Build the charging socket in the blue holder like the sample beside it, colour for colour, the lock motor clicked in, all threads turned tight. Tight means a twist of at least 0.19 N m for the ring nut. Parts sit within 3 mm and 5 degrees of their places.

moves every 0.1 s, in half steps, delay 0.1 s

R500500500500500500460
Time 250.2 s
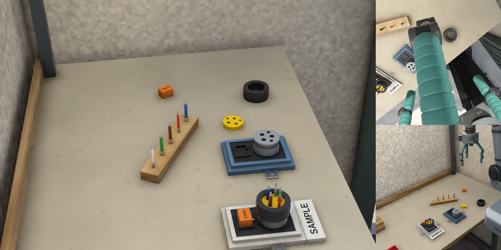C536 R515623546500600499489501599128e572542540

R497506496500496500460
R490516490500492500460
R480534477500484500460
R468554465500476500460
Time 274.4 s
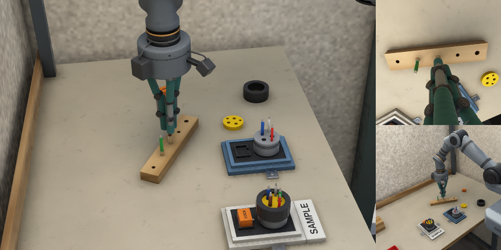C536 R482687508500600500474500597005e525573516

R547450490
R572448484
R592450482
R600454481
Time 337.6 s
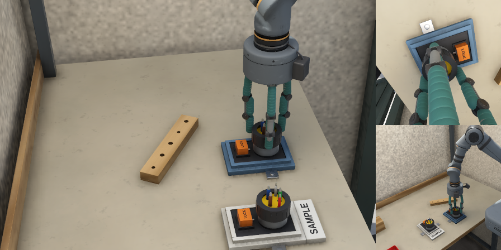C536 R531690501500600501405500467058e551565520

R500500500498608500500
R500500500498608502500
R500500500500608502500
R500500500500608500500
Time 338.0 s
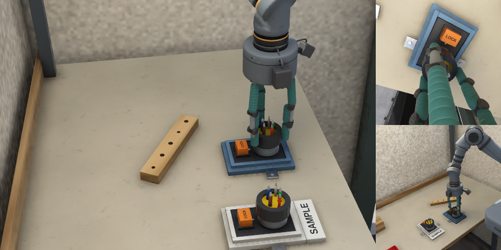C536 R531690501500600500411500545058e551565520

R500500500498608500500
R500500500498608502500
R500500500500608502500e507506505
R498500500500608500500
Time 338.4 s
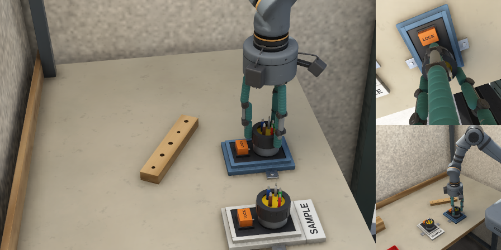C536 R531690501500600500471500596058e552565520

R498500500500608500500
R500500500500606502500
R500500500500606502500
R500500500500608502500
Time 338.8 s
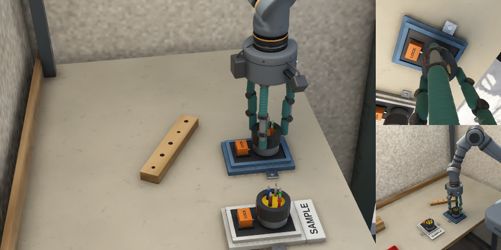C536 R531690501500600500548500588058e552566521

R500500500500608500500
R500500500500608500500
R500500502500608500500
R500500502500608500500
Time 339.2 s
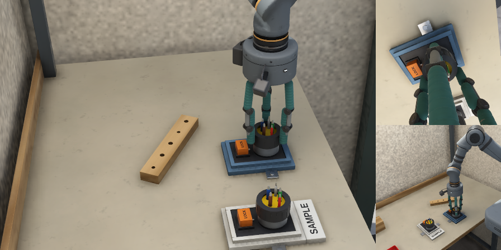C536 R531690501500600500596500526058e552566521

R500500502500608500500
R500500500502600500500
R500500500502564500500
hold
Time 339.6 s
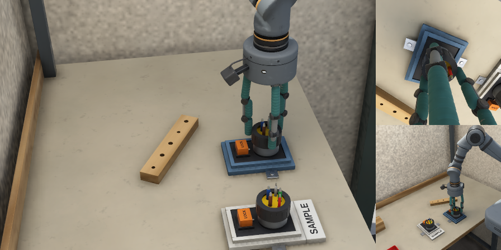C536 R531690501500600500589500454058e553566521

R500500500500504500500
hold
hold
R500500500502498500511
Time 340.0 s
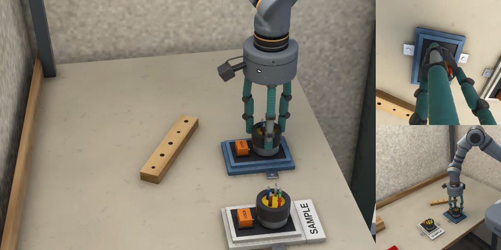C536 R531690501500600500587500450058e553566521

R500498500502488500500
R500498500500452500500
R500500500500414500500e503504504
R500500500500396500500
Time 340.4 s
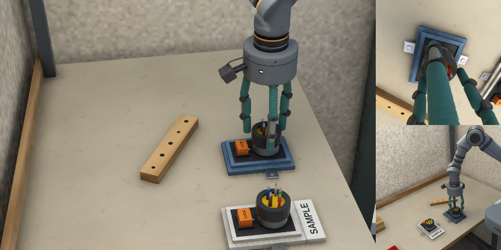C536 R531690501500600500596500473069e553566521

R500500500500394500500
R500500500500394500500
R500500500500392500500
R500500500502392500500
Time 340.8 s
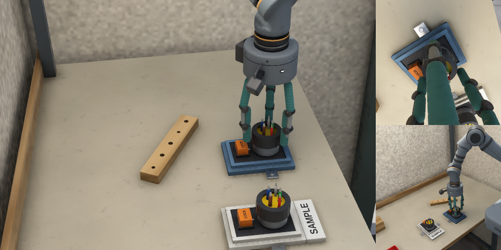C536 R531690501499600500587501549069e553566521

R500500500502392500500
R500500500500394498500
R500500500500394498500
R500500500500392500500
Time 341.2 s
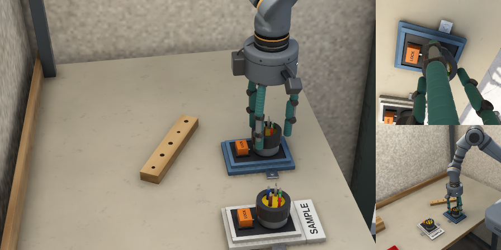C536 R531690501500600500525500597069e552565520

R500500500500392500500e502502502
R500500500500392500500
R500500500500392500500
R500500500500394500500
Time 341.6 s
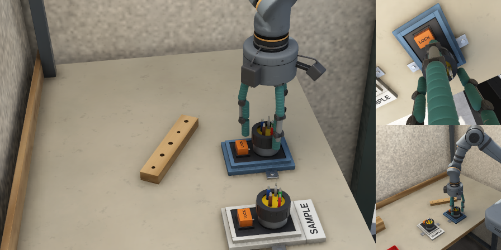C536 R531690501500600500448500585069e552565520

R500500500502394500500
R500500500502392500500
R500500500500392500500
R500500500500394500500
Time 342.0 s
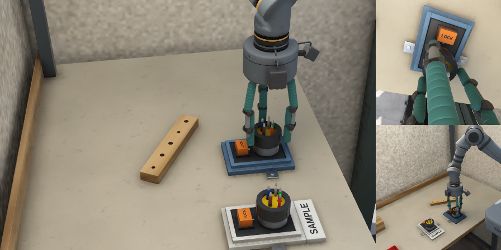C536 R531690501500600500402500522069e551565520

R500500500500394500500
R500500500502392500500
R500500500502392500500e505502503
R500500500500392500500
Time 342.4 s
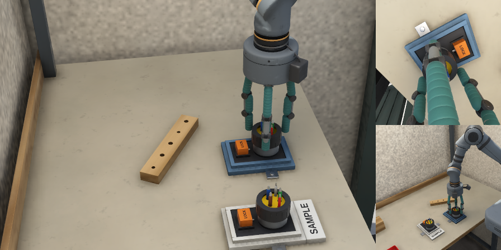C536 R531690501500600500416500445069e551565520

R500500502500400500484
R500500502500436500500
R500500498500482500500
R500500498500540500500
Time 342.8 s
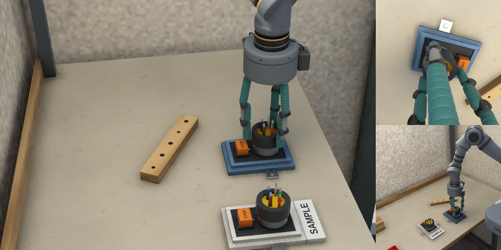C536 R531690501500600500460500408059e551565520

R500500500500586500500
R500500500500606500500
R500500500500608500500
R500500500500608500500
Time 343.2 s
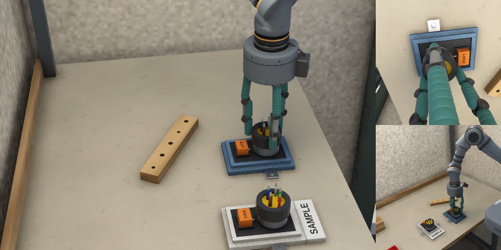C536 R531690501500600500415500448058e551565520

R500500500500608500500
R500500500500608500500
R500500500500608500500
R500500500500608500500
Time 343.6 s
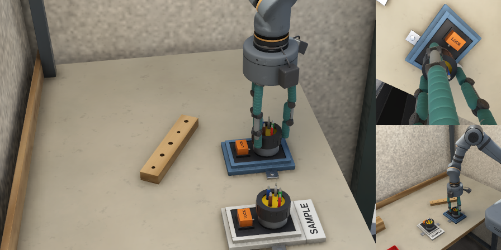C536 R531690501500600500403500525058e551565519

R500500500500608500500
R500500500500608500500e505502507
R500500500500608502500
R500500500500606502500
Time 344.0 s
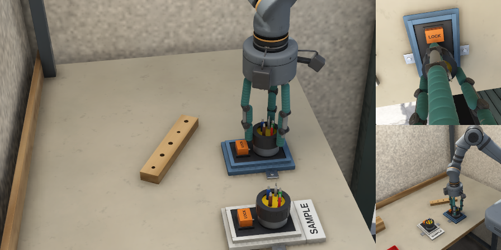C536 R531690501500600500451500587058e552566520

R500502500500608500500
R500502500498608500500
R500500500500608502500
R500500500500608502500
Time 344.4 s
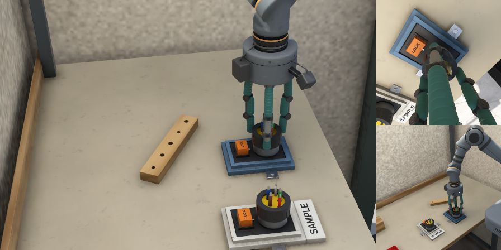C536 R531690501500600500528500596058e552566520

R500500500500608500500
R500502500500606500500
R500500500500606502500
R500500500500608502500e507504505
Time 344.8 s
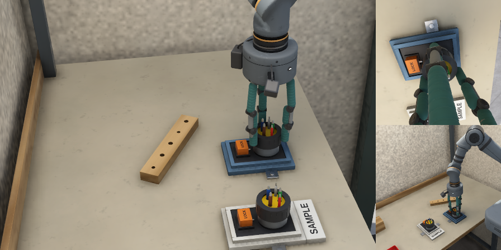C536 R531690501500600500588500547058e552566521

R498500500500608500500
R498502500500608500500
R500500500500600502500
R500500500502564502500
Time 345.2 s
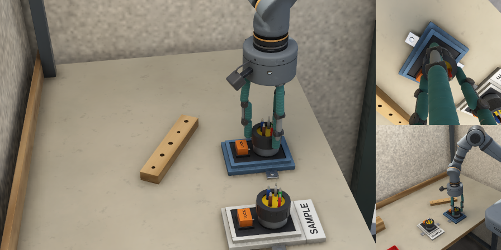C536 R531690501500600499595500469058e553566521

R500500500500524500500
R500500500500504500500
hold
R500500500
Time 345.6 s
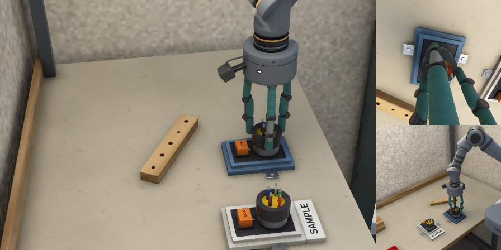C536 R531690501500600500587500452058e553566521

R500500500500500500511
R500500500500498500500
R500498500500488500500
R500498500500452500500
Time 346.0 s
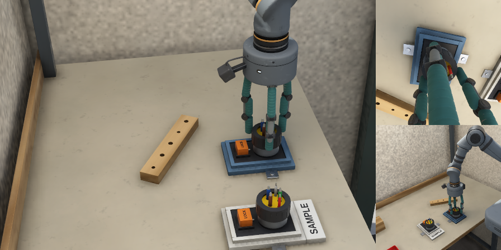C536 R531690501500600500588500453068e553566521

R500500502500416500500
R500500500500396500500
R500500500500392500500
R500500500500394500500
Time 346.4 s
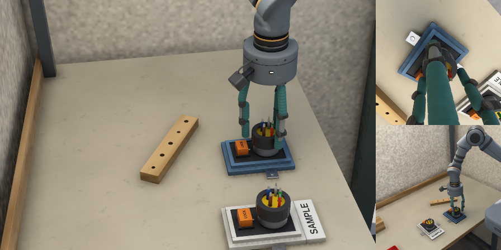C536 R531690501500600500599500513069e552566521

R500500500500394500500
R500500500500394500500
R498500500500392500500
R498500500500392500500e500502502
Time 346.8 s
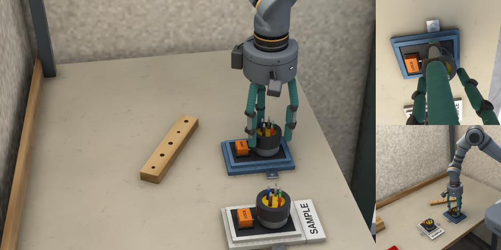C536 R531690501500600500560500580069e552565520

R500500500500394500500
R502500500500394500500
R500500500500394500500
R498500498500394500500
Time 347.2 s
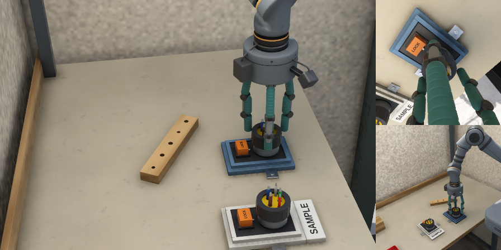C536 R531690501500600500485500599069e552565520

R500500500500392500500
R500500502502392500500
R500500502502394500500
R500500500500394500500
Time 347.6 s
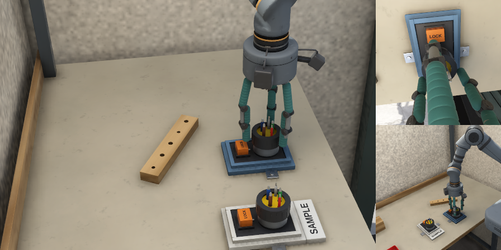C536 R530690502500600500418500558069e551565520

R500500498500394500500
R500500500500394500500e503502504
R500500500500392500500
R500500500500392500500
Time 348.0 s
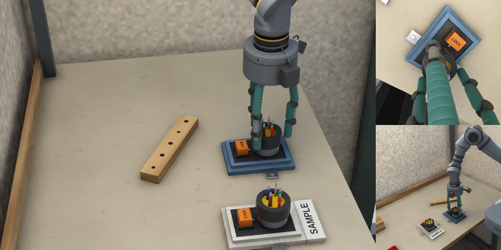C536 R530690501500600500402500483069e551565520

R500500500502394500500
R500500500502394500500
R500500500500400500482
R500500500500436500500
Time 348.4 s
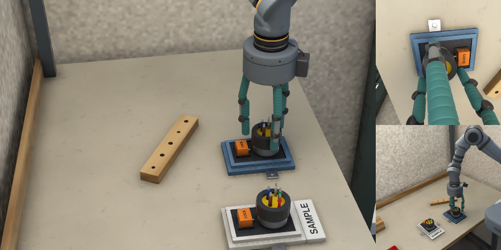C536 R531690501500600500443500418069e551565519

R500500500500482500500
R500500500500540500500
R500500500500586500500
R500500500500606500500
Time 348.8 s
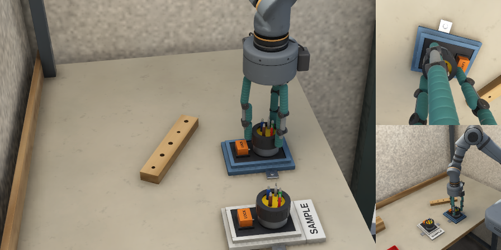C536 R531690501500600500441500419058e551565519

R500500500500608500492e505502505
R500500500500608500500
R500500500500608500500
R500500500500608500500
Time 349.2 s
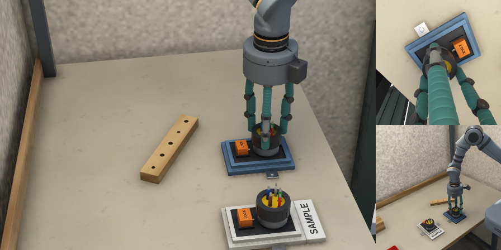C536 R531690501500600500401500486058e551565520

R500500500500608500500
R500500500500608500500
R500500500500608500500
R500500500500608500500
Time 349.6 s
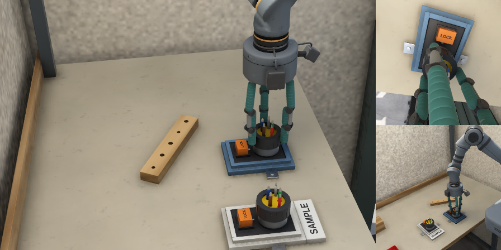C536 R531690501500600500421500561058e551565520

R500500500500608502500e507504505
R500500502500608502500
R500500502498608500500
R500500502500608500500
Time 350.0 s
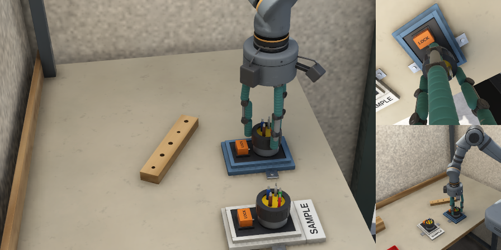C536 R531690501500600500490500599058e552566521

R500500500500608500500
R500500500500608502500
R500500500500608502500
R500500500500608500500
